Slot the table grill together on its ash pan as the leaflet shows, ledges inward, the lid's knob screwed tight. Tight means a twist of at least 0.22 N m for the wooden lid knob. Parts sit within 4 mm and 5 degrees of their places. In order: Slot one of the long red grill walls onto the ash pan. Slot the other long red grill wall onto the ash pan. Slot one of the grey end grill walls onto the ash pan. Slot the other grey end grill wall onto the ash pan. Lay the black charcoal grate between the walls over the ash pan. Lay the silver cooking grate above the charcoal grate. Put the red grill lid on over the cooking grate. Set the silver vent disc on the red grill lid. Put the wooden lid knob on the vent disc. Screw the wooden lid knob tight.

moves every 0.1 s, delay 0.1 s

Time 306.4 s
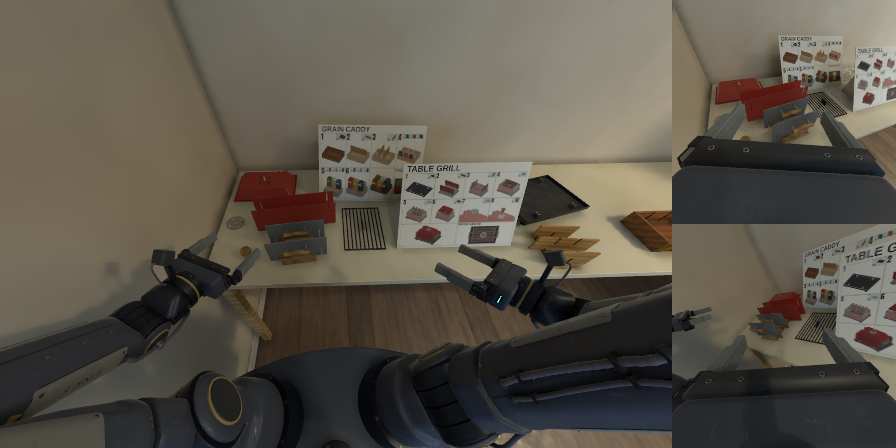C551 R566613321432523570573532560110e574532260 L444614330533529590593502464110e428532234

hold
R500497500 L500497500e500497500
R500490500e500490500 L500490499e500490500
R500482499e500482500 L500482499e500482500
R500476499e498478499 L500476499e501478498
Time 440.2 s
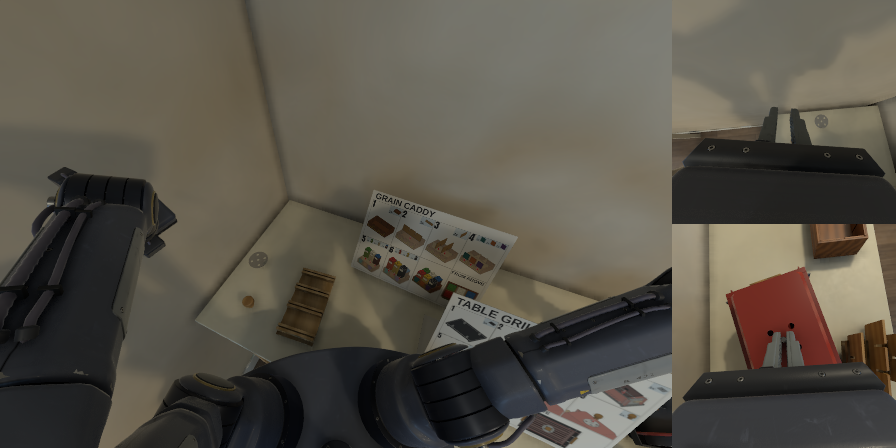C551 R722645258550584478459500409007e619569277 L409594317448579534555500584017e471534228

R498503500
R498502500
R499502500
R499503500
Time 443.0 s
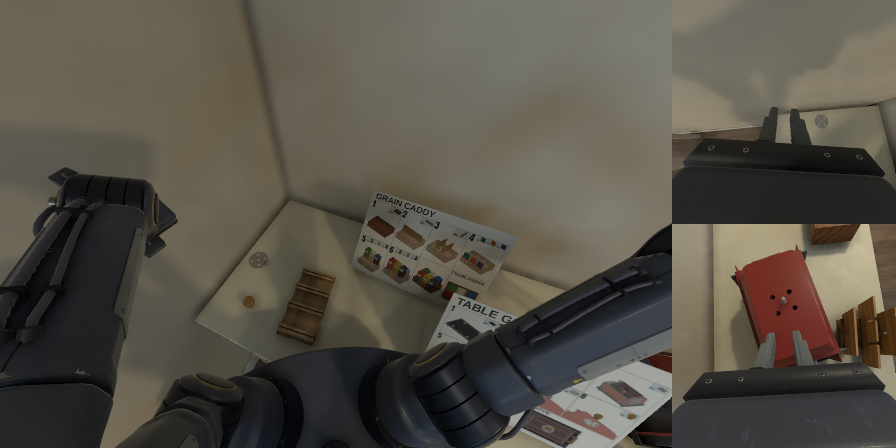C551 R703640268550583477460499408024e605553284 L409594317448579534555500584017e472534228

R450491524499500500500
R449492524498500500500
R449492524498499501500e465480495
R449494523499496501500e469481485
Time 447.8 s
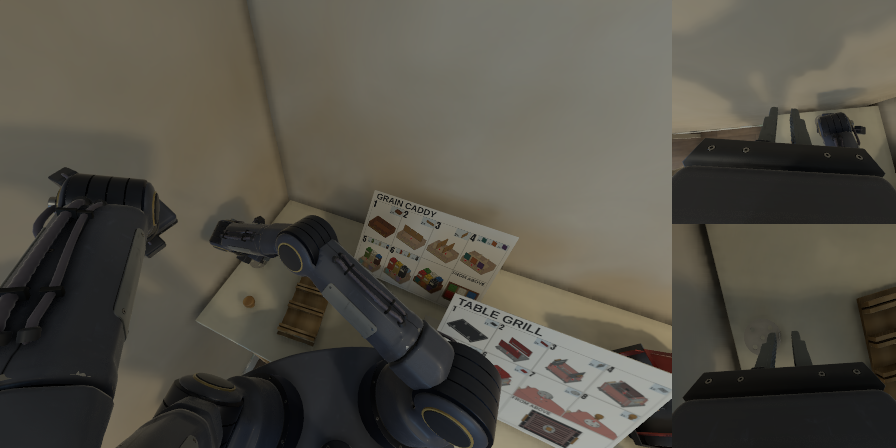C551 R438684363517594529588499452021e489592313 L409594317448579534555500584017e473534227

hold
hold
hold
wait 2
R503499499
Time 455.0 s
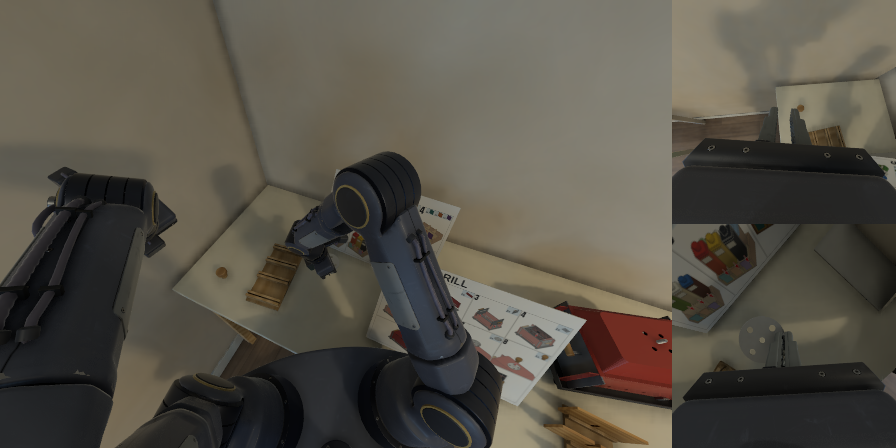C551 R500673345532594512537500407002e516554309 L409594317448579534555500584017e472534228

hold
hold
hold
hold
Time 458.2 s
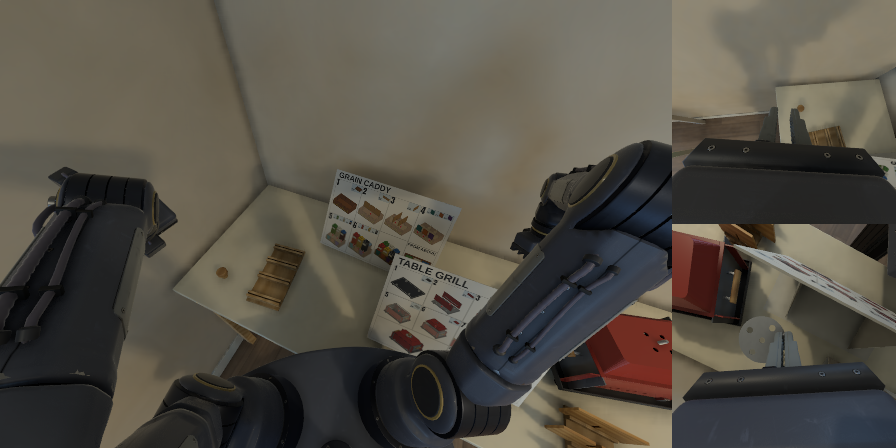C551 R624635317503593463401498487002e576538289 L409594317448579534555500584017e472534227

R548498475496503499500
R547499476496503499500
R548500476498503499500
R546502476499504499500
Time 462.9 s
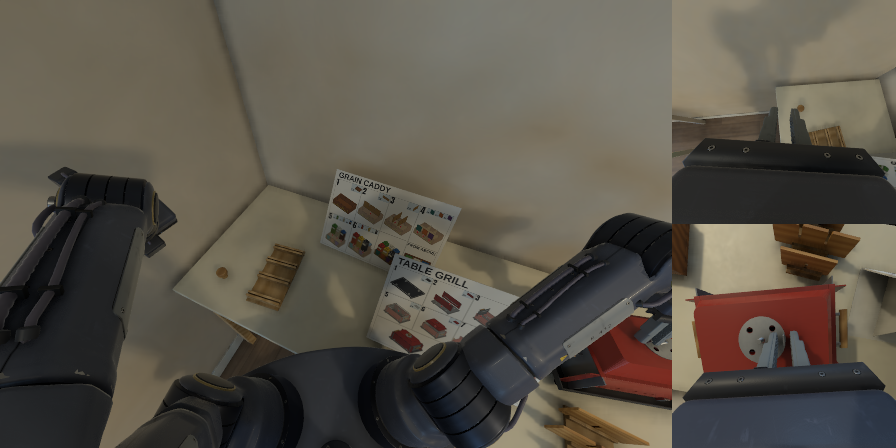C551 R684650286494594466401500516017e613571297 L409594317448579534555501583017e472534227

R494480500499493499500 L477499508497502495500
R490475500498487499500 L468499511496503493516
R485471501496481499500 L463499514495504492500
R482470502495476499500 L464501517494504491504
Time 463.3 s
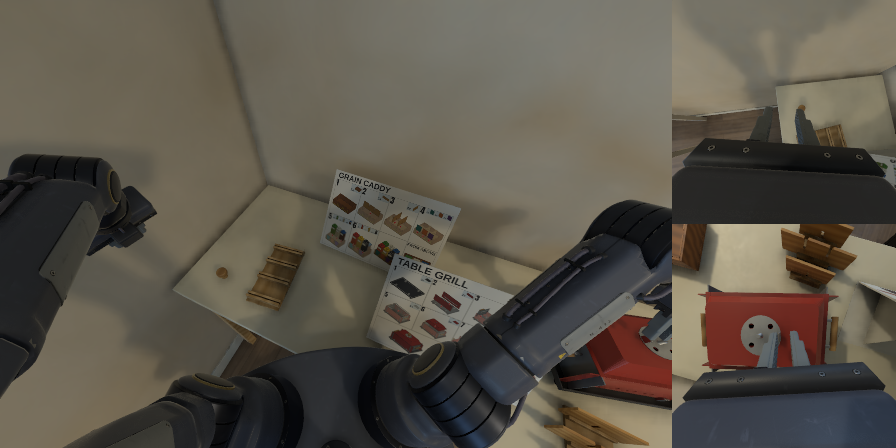C551 R681641287500593463400501502017e608565298 L398593321457585531558500581033e459530232

R481471503494473499500 L477509518494504492500
R481472503494472499500 L494516517495503494500
R481472502494471498500 L513524517495502496500
R480472502495471498500 L526531517495501497505
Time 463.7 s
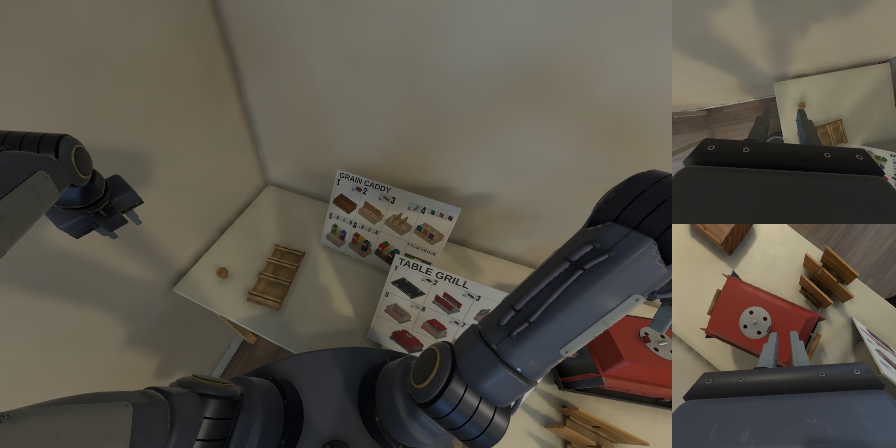C551 R673629288518589459408501461017e594550294 L392598329468591525562501578036e437530241

R480473504495472498500 L532534516496501497500
R480472504496472496500 L533534517496501497503e428533527
R480472505496471495500 L535535517496501497500e438536539
R480472505497471495500 L536535518496501497500
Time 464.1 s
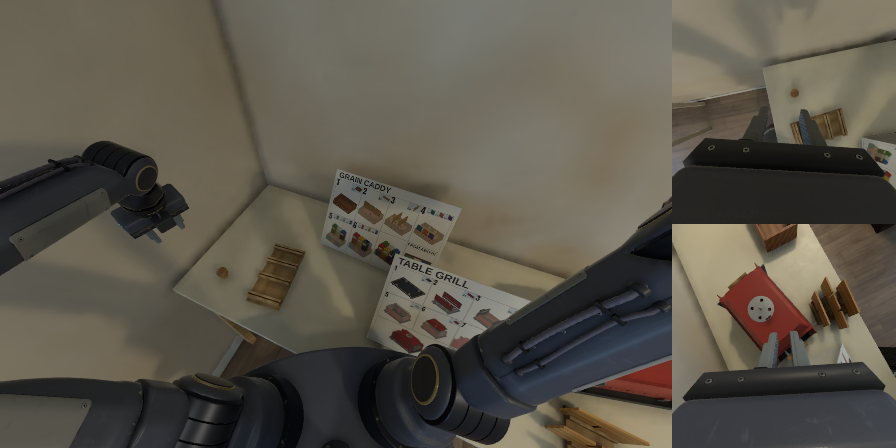C551 R664616290540585466433501426017e582536276 L406613337472594519564504577044e410538249

R482473505497472496500 L535534517496501498500
R482474505497473496500 L534534516496501498508
R482475506497477496500 L529534511496502497500
R483477505498481497500 L520533505496503495506
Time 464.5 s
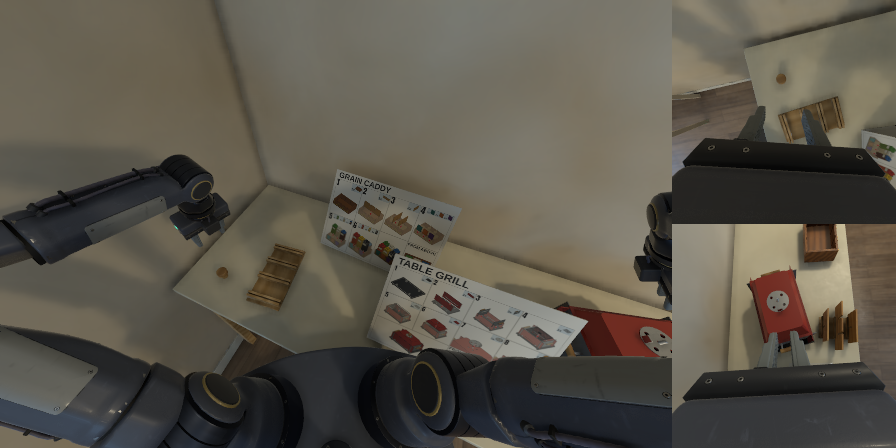C551 R656605293556581483470501405017e578534246 L421628345476596513565506576052e397551270

R487483503499488498500 L505530494497503494500
R491489500499494499500 L492527483499504494504e486509487
R496495499 L480525473499506493500
R499498498500500500500 L474524471499507493500
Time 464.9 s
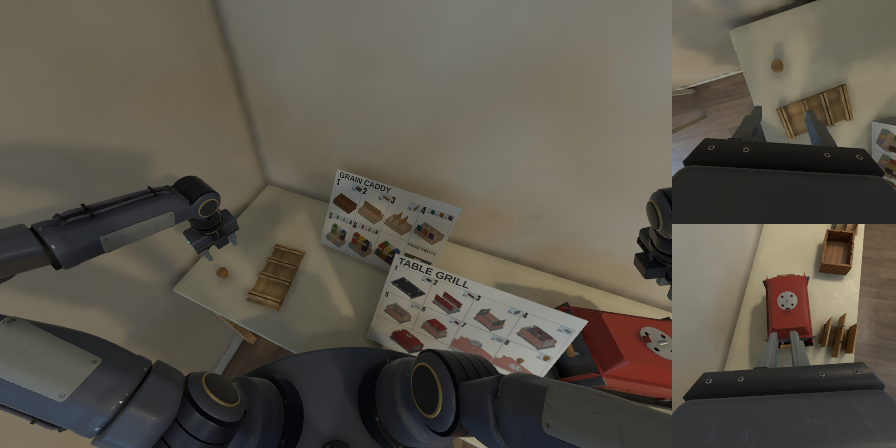C551 R651598295561579490485499401017e578537234 L421641341484598510570504572062e392557274

L473527477499505493500
L476530489498504494500
R500500500 L479535505497503496500
L483537517497501497500
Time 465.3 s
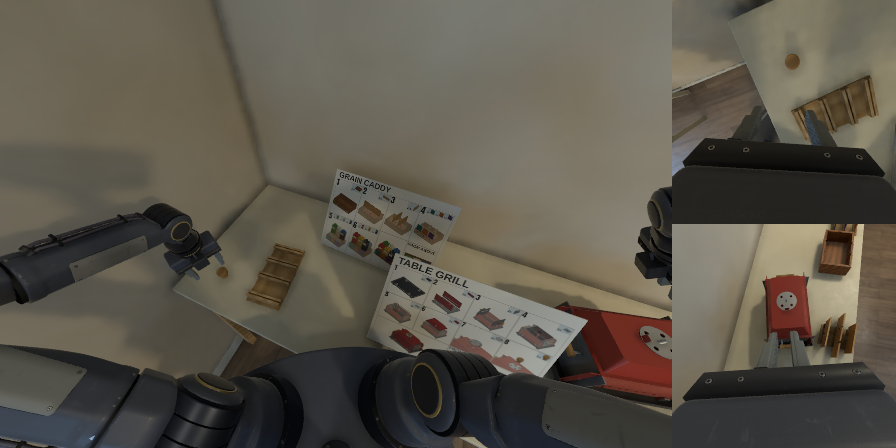C551 R651598295561579490485500401017e578537234 L410654334494600508575499566062e386561264

L485539524496500498500e484540530
L486538526496500498500e488541532
L488536525497500498500e493535528
L490531521498500499500e496531523
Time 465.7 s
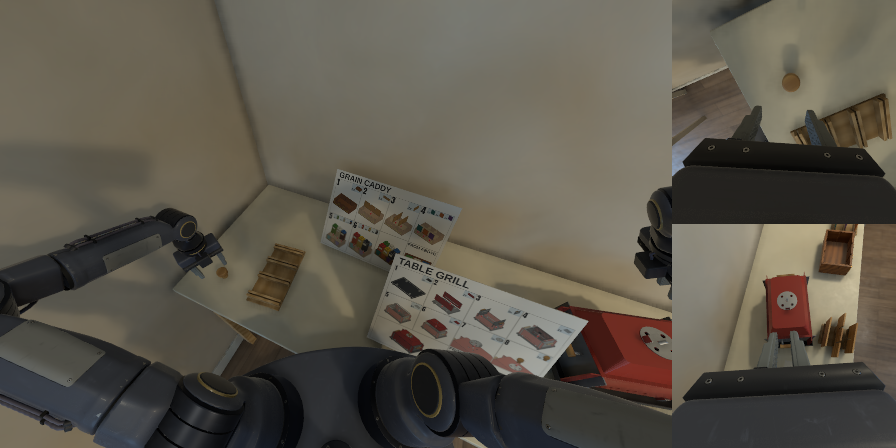C551 R651598295561579490485500401017e578537234 L404671344499600502575500566062e379577275

L493521514499500500500
L495512509499500500500
L498504504
hold
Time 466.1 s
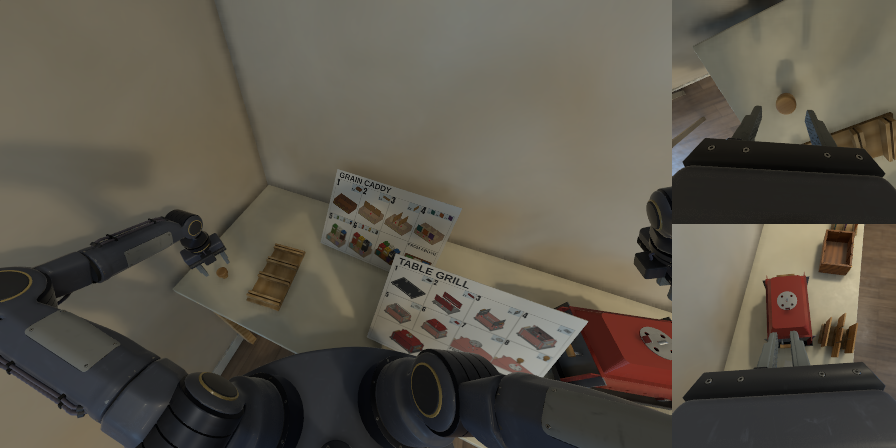C551 R651598295561579490485500401017e578537234 L401680350500600499575501566062e378588283

L500499499
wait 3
R501500498
R501501498
hold
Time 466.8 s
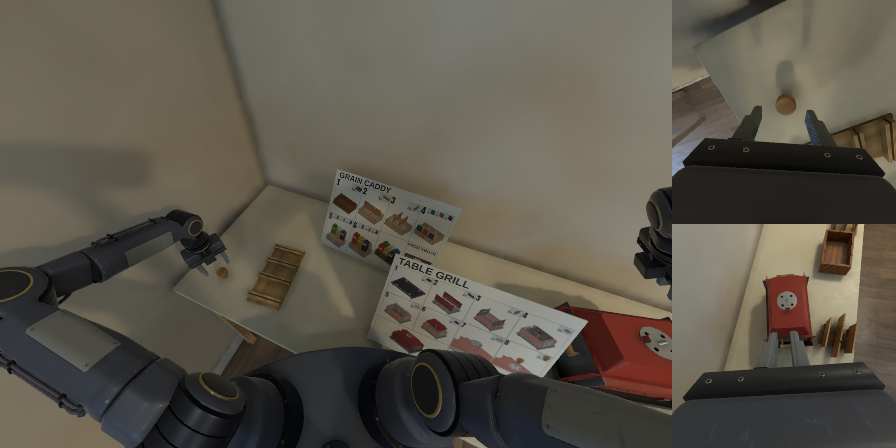C551 R651599295561579490485500401017e578537234 L401680350499600500575501566062e378588283

hold
hold
L501503500
L501507500
L501513500
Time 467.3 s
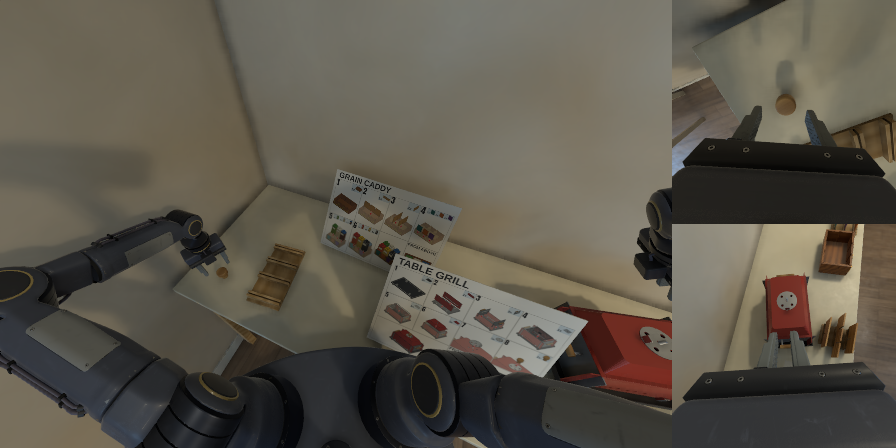C551 R651599295561579490485500401017e578537234 L401680350499600500575501566062e378588284

L501518499
L501519499
L501516499
L500510499
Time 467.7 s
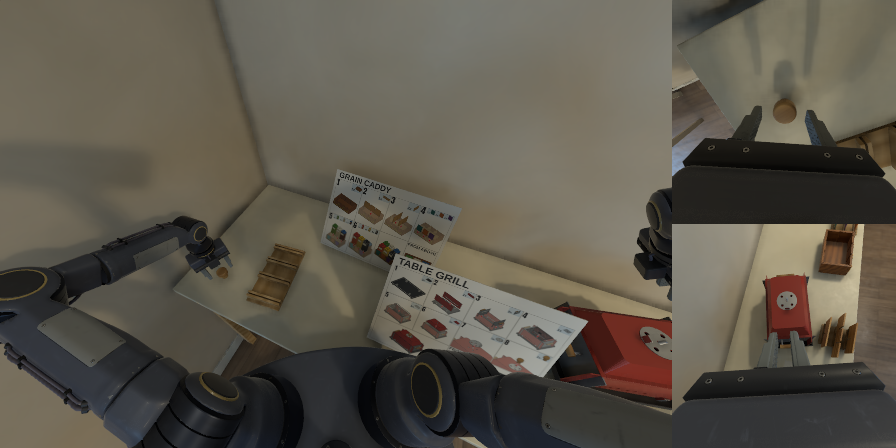C551 R651599295561579490485500401017e578537234 L401688350500600499575501566062e378592286

L500505499
hold
L501500499
L501499500500500500460
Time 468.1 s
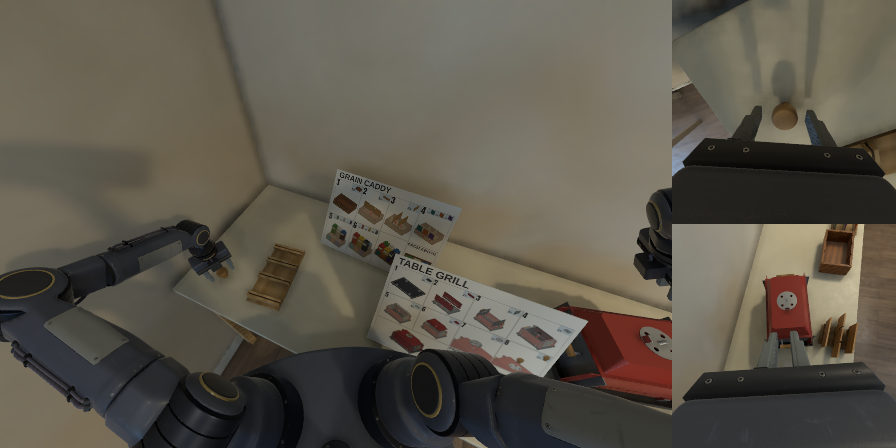C551 R651599295561579490485500401017e578537234 L401691350499600500575501566062e378594286

L500499499500500500460
L500499499500500500460
hold
hold
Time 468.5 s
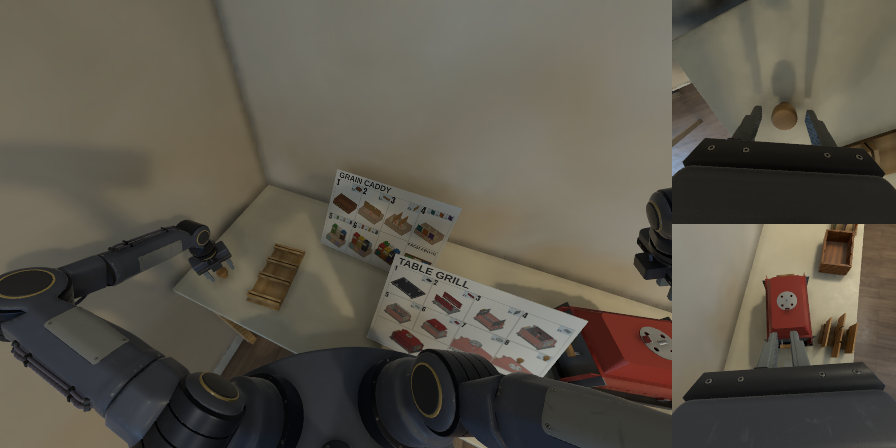C551 R651599295561579490485500401017e578537234 L401691350499600499575501566062e378594287

L500499499500500500460
L500499499500500500464
hold
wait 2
L500494499
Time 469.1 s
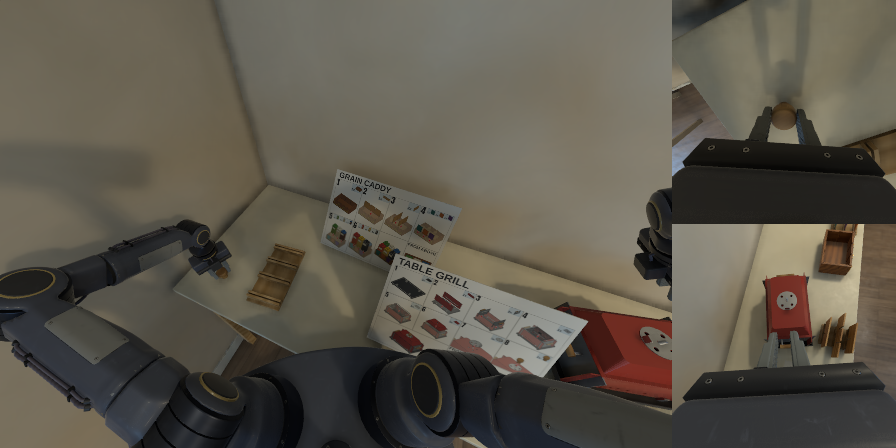C551 R651599295561579490485500401017e578537234 L401691350499600499575501566034e378594287

L500487499501499500500
L502477498501496500500e500488493
L504469497500491500500
L508466495499484500500
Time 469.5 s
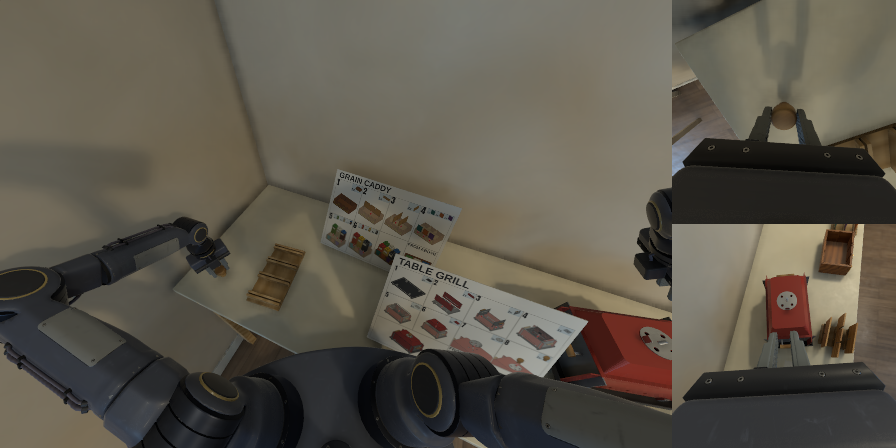C551 R651599295561579490485500401017e578537234 L402685350499600500574500568034e378591285

L512468493500478500500
L518477490500473500500
L523485487500471499500e506483497
L527494485500471499500
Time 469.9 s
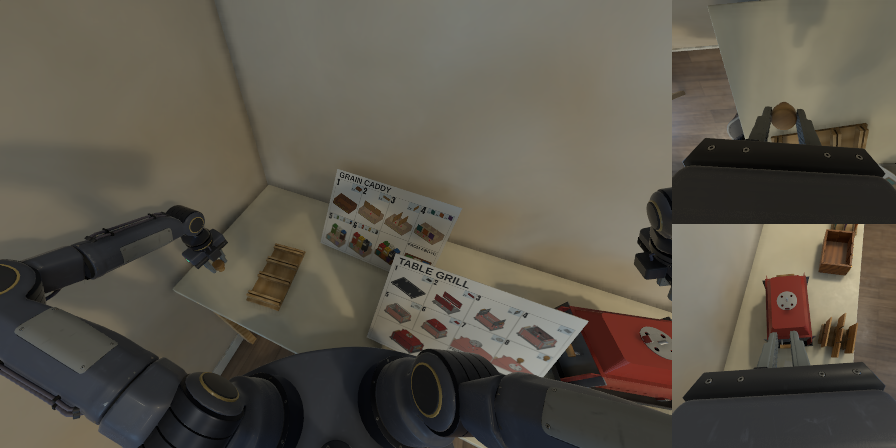C551 R651599295561579490485500401017e578537234 L407673348499600500549500587034e381580282

L530499483500470500500
L531501482500470500500
L530501483500470500500
L531501483500470500500e510491507
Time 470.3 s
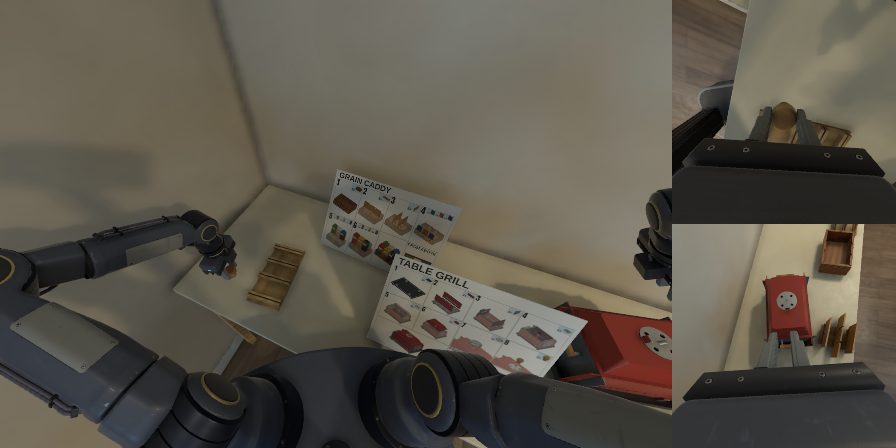C551 R651599295561579490485500401017e578537234 L419672341500600500506500600034e384574283

L531501483500470499500
L531501482500470499500
L532500482500470499500
L532501482500470500500
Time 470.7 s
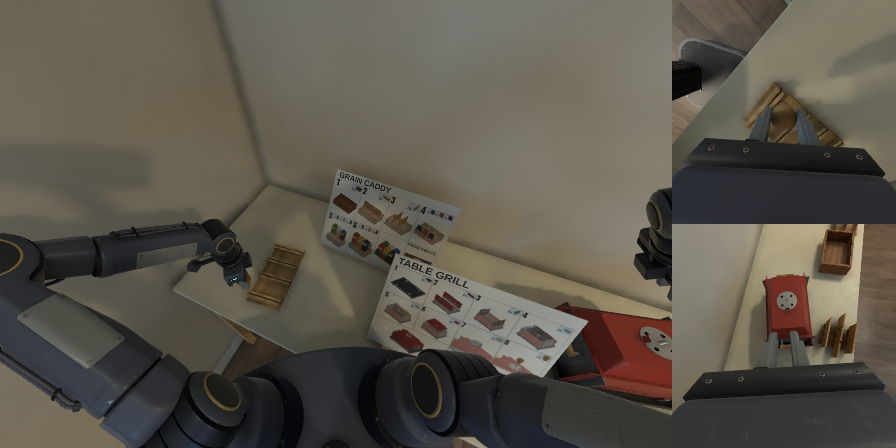C551 R651599295561579490485500401017e578537234 L433672334500600500462500593034e389569286

L532501482500469500500e515493513
L531501483500470500500
L530501483500471499500
L529501483500475499500
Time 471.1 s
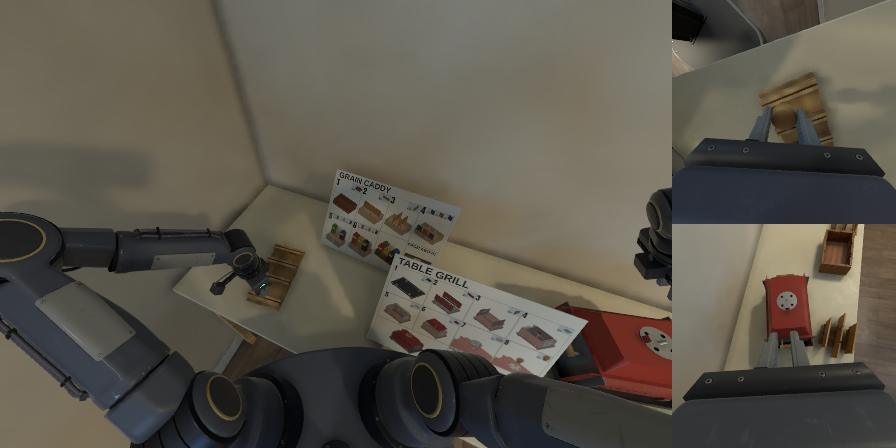C551 R651599295561579490485500401017e578537234 L446673327499600500426499567034e396565292

L525501485500481500500
L519501489499487500500
L513500492499493499500
hold
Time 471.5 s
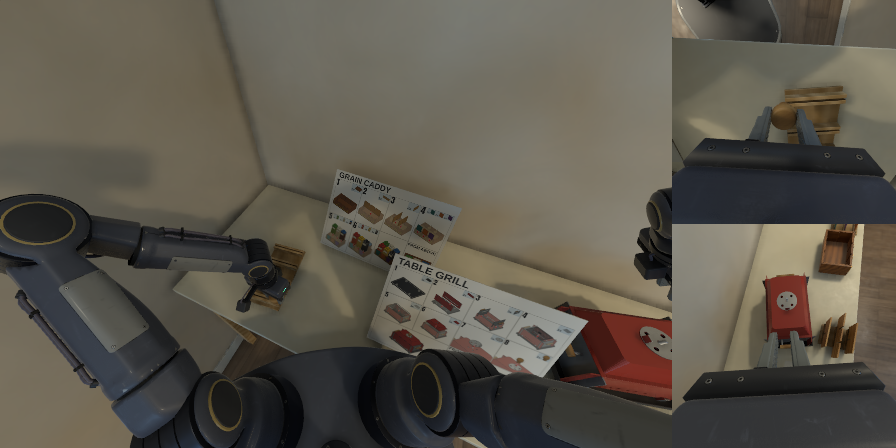C551 R651599295561579490485500401017e577537234 L457674321500600500409500542034e404563298

L501499498
hold
hold
B499500500
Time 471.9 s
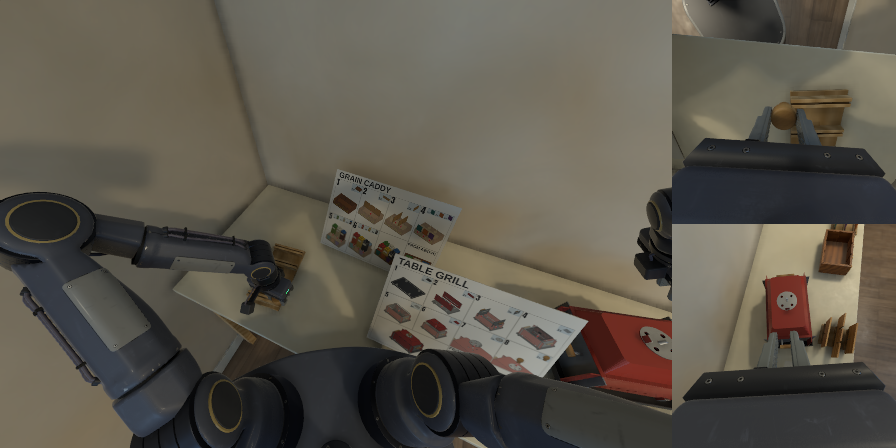C551 R651599295561579490485500401017e578537234 L459674320501600500409501541034e404563298

B492504500
B480512500
L499499497501500500500 B467520500
B458524500
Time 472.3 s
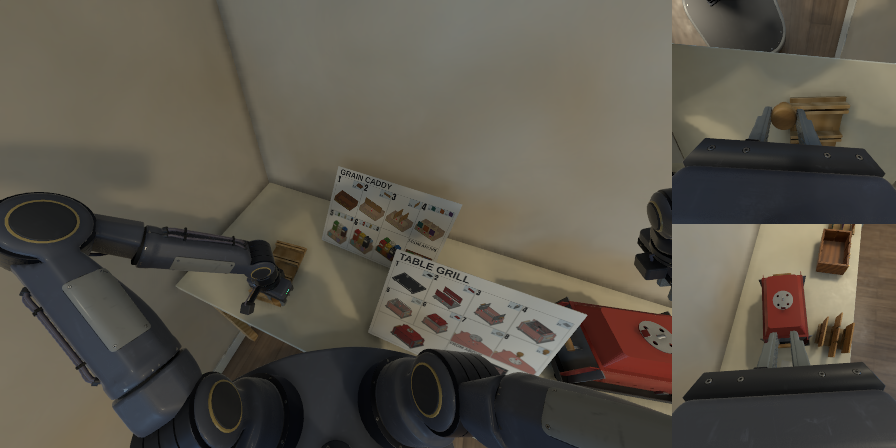C551 R651599294561579490485499401017e578537234 L458674319500600499409500541034e404563299

B454526500
B458524500
B465521500
B478513500
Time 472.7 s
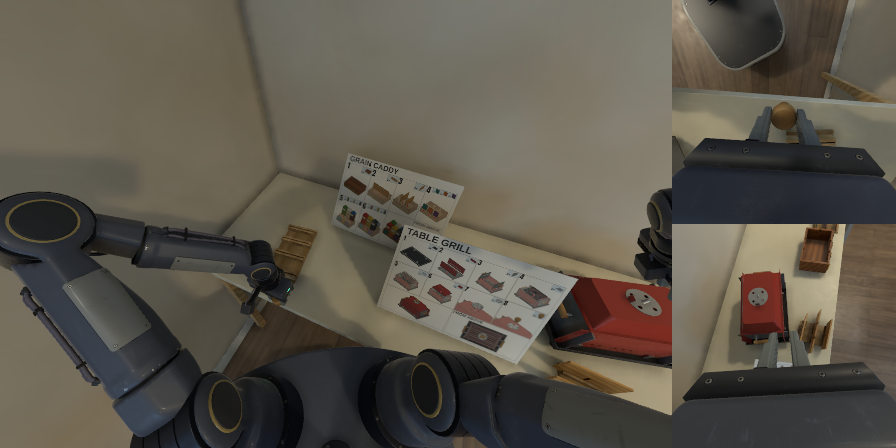C551 R651599295561579491485500401017e579537237 L459673320500600500409500541034e406563301

hold
B497497499
B496491498
B492484497
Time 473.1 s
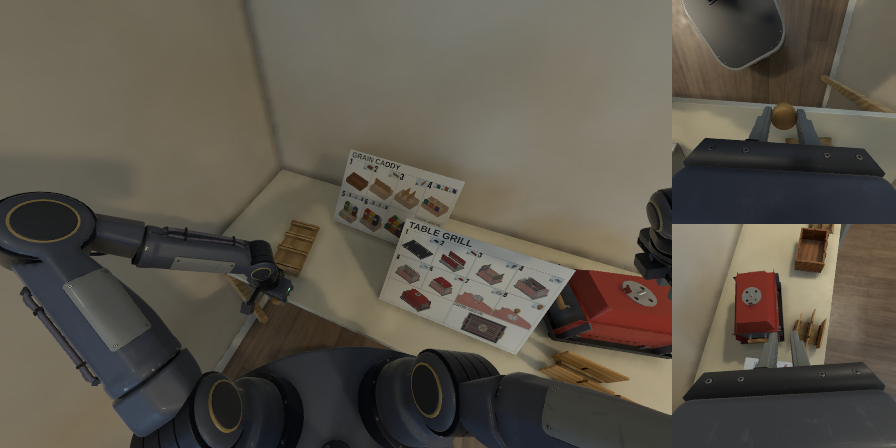C551 R651599295561579490485500401017e578537233 L459674320501600500409501541034e404563298

B490478497
B487473496
B484467494
B482461493
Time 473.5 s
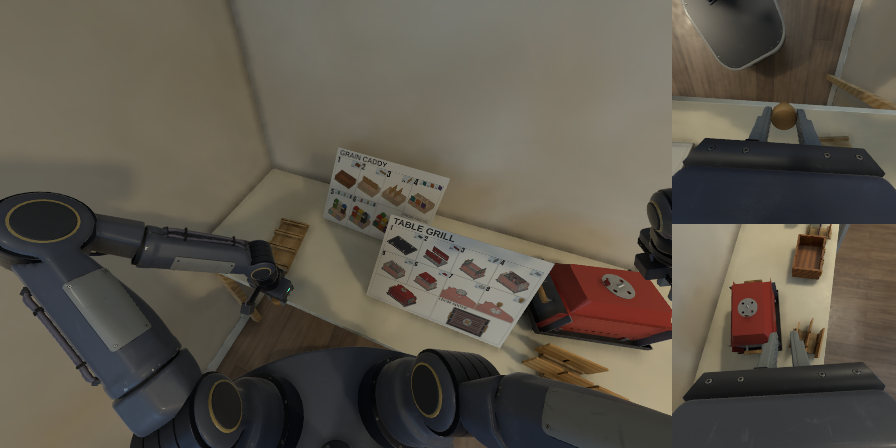C551 R651599295561579490485500401017e576537234 L459674320501600500409500541034e403563298

B480457493
B477453493
B474447492
B473443491
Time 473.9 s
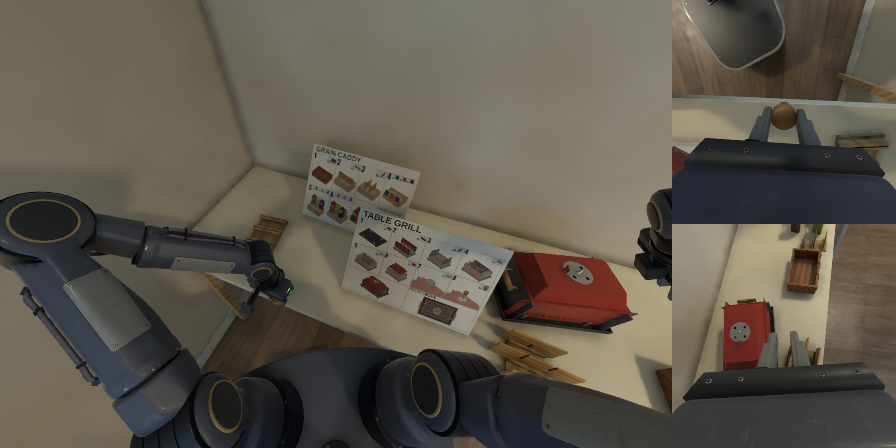C551 R652599295561579490485500401017e575537235 L459674320501600500409500541034e402563299

B472441490
B471439489
B470438489
B469435490
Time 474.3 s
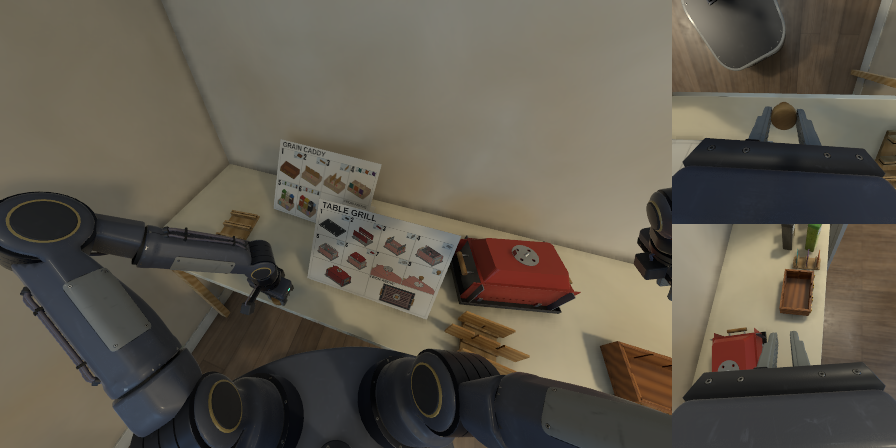C551 R651599295561579490485500401017e574537235 L459674320500600500409500541034e401563299

B468435490
B468435489
B469436489
B469435489
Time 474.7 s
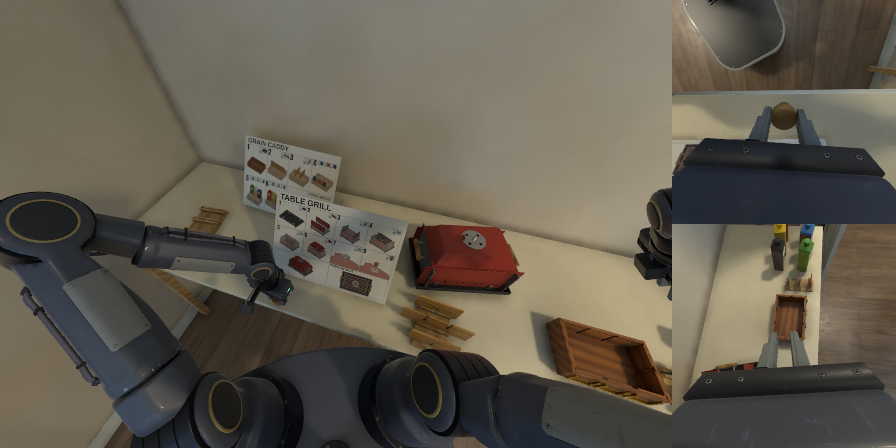C551 R651599295561579490485500401017e574537235 L459674320500600500409500541034e400563299

B470437490
B471439490
B473443490
B474447491
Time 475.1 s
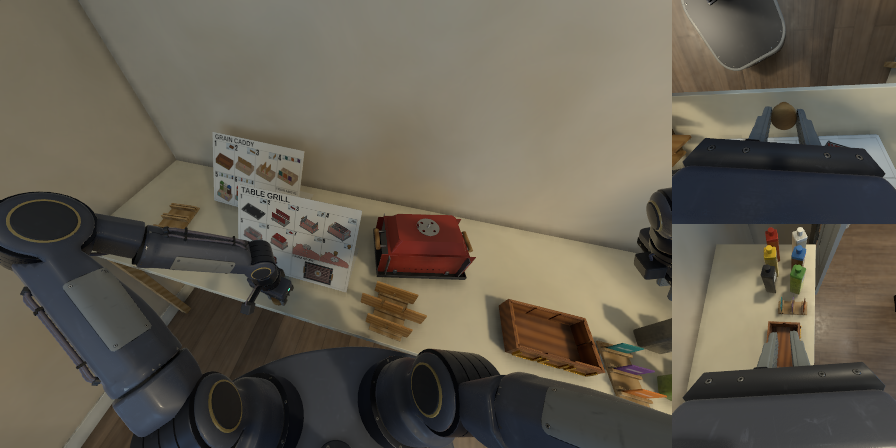C551 R651599295561579490485500401017e574537235 L459674320500600500409500541034e400563299

B476450492
B479455493
B480458493
B483464494
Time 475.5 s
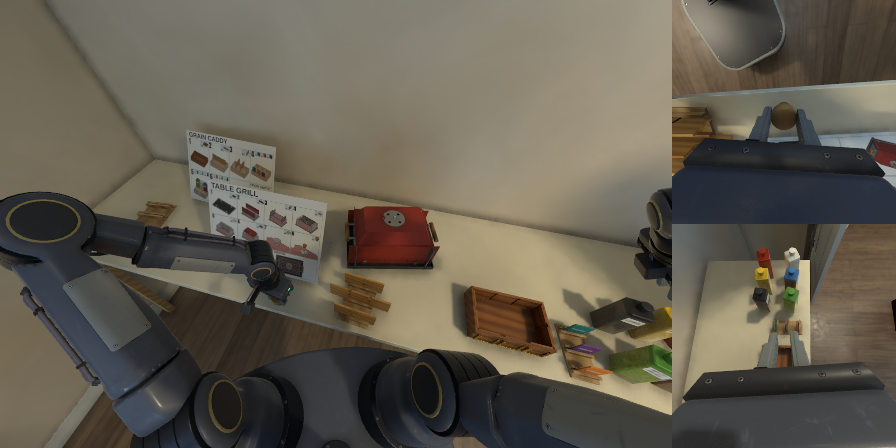C551 R651599295561579490485500401017e575537235 L459674320500600500409500541034e401563299

B486470495
B488476496
B491483497
B494488498
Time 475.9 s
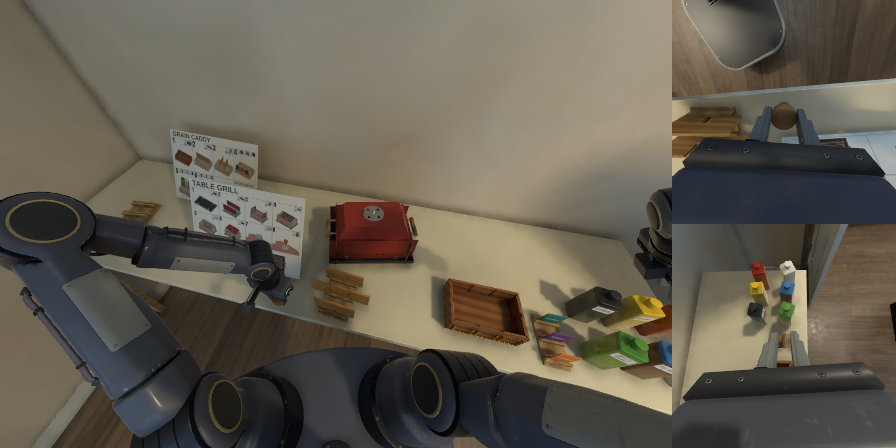C551 R651599295561579490485500401017e576537234 L459674320500600500409500541034e403563299

B498494499
B506496500
B519493500
B532489500
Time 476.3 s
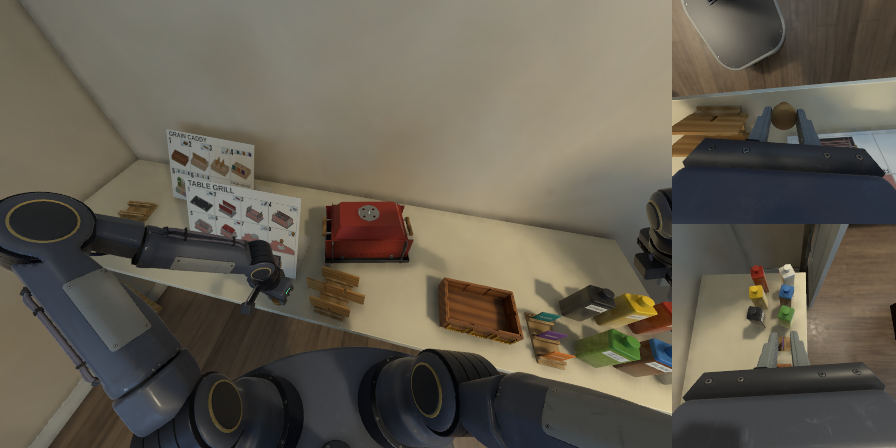C551 R651598295561579491485500401017e578537234 L459673321500600501409500541034e404563299

B538486500
B538486500
B527490500
hold
